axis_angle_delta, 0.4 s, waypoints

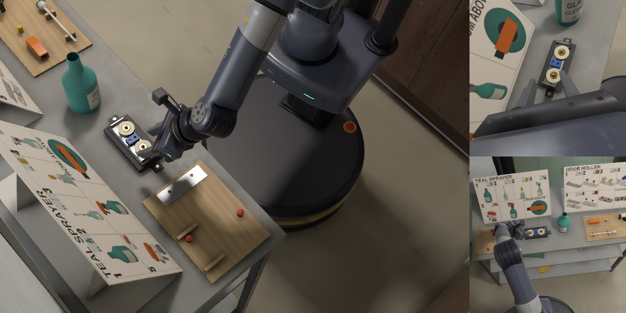R 558 -107 862, 21 -59 -78, -94 -34 0, 48. Camera 985 328 1917, -43 -22 -88, -59 81 8

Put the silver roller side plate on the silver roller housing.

position: 0.4 4.9 -0.2; rotation: 0.01 0.00 1.00 28.9
